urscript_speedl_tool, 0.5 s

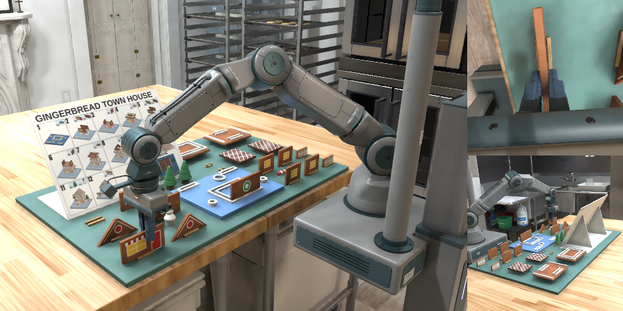R -199 581 953, 0 100 0, -72 0 70, 8. Base. Camera 1547, 0 37 93, 100 0 0

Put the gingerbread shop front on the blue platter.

speedl(in_tool([-0.082, 0.025, -0.149, 0.00, 0.00, 0.77]), a=5)
rq_move(237)
set_base([0.000, 0.000, 0.000])
